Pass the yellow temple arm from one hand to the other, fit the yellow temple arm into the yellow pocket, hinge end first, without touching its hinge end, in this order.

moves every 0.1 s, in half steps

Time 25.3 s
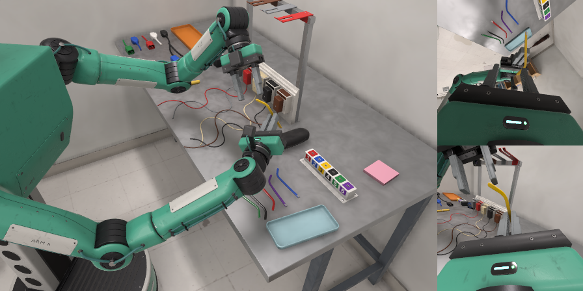C542 R535638439539487591584464459006e430677362 L519626444522574436584452474049e456652519

R564486484504530522500 L531460494516476499500
R564486484502530522500 L537460491518472499500e531434490
R563484487502532520500 L537464491518472499500e528430495
R561486487502532520500 L531466494514474499500
R561484487504530520500e530454497 L524474496510480498500
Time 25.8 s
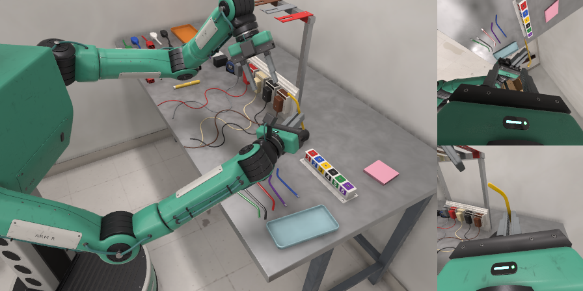C542 R552635436564495577575481437006e435670363 L528617442535582454588455486049e463637516

R562486485504530522500e532448498 L515482495508486499500
R562488483502530522500 L508490497
R561488487502530522500 L501494496502498500500
R557486488502530520500 L498496500
R549488489501526518500
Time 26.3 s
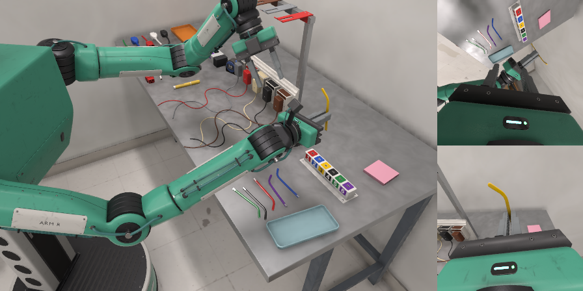C542 R569632432581507558558495419006e442657368 L531615442538583460589455491049e465634514

R535492490501520514500
R523494492502514510500
R511496494501508506500
hold
hold
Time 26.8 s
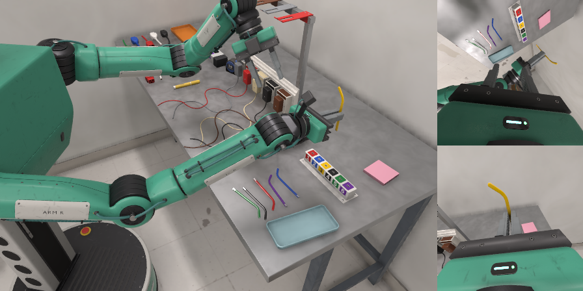C542 R576631431586514549549500413006e444650373 L531615442538583460589455491049e465634514

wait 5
R495500497 L497500496
R495508497e502506500 L497510496e502514498
R496524499e504520499 L498524498e502528498
R496538499e504534499 L498538498e502542498
R498548498e502540500 L498548498e500548500
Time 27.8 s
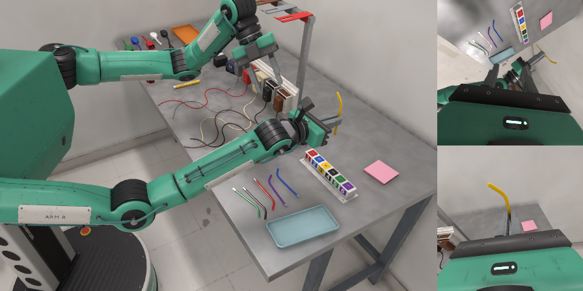C542 R575637431586514549549500413006e444655373 L531620442538583460589455491049e465639514

R496552499e500544500 L498554498e498554500
R496548499e502542500 L498548498e500550500
R496544499e502540500 L498544498e500548498
R496542499e502538502 L496542499e502546498
R496542499e502538502 L496544499e500546498
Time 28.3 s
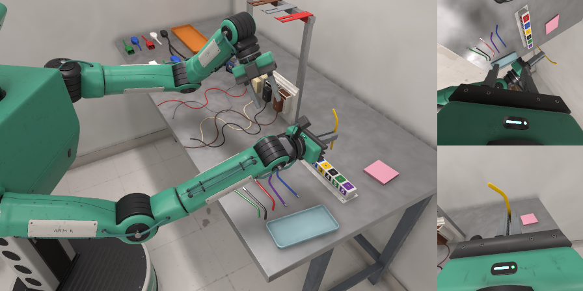C542 R575649431586514549549500413006e443668373 L531632442538583460589455491049e465652514

R496540499e502536500 L498540498e502544498
R498540498e502536500 L497538496e502542498
R498540498e502538500 L497540496e502544498
R496540499e502540500 L498542498e502546498
R496536499e502538500 L498538500e503544495
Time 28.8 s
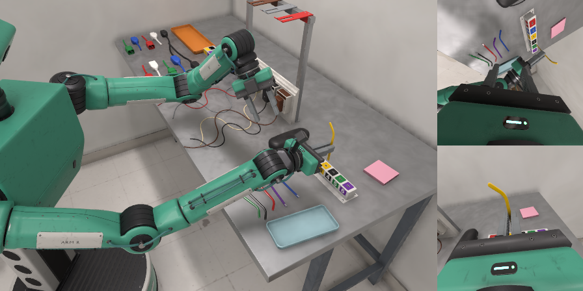C542 R576660431586514549549500413006e444679373 L531644442538583460589455491049e465663515

R496526499e504530499 L498526498e505534493
hold
hold
hold
hold
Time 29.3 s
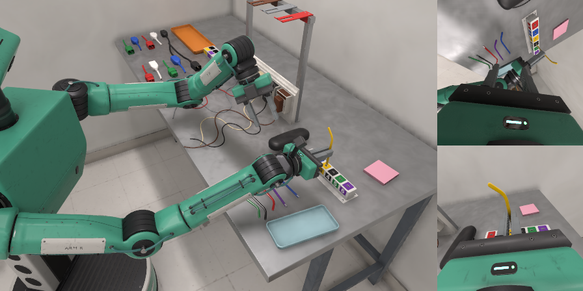C542 R575665431586514549549500413006e444684373 L531648442538583460589455490049e465667514

R498500498
hold
R498500500498502500500
R499502506498504502500
R502504514497504507500
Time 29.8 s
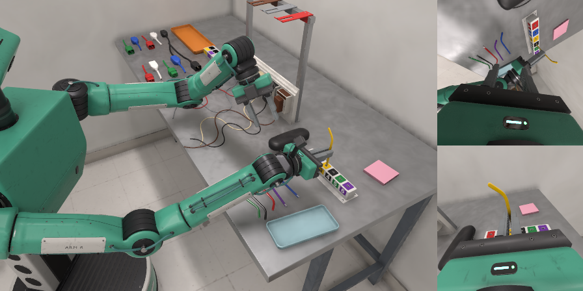C542 R576666432587515548548500412006e444683374 L531648442538583460589455490049e465667514

R507506517497504509500e508464513
R505506515497504507500e511466506
R502504510497504505500e509474503
R499502504
hold
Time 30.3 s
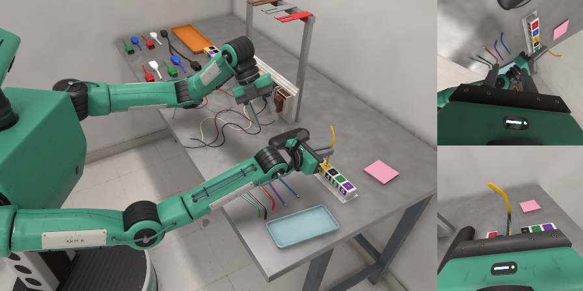C542 R578667435587520544545500411006e445677376 L531648442538583460589455490049e465667514

hold
hold
hold
R498500498
R498502498
R496504499
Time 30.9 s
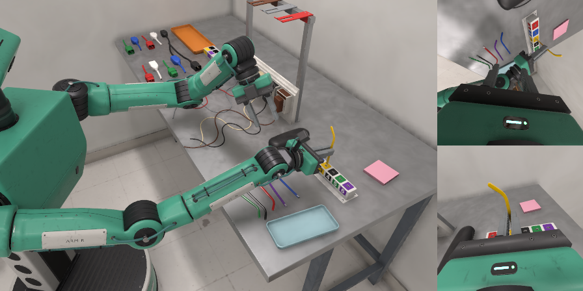C542 R578668435587520545545500411006e445677376 L531648442538583460589455490049e465667514

R495508497
R495510497
R496508499
R496506499
R496504499
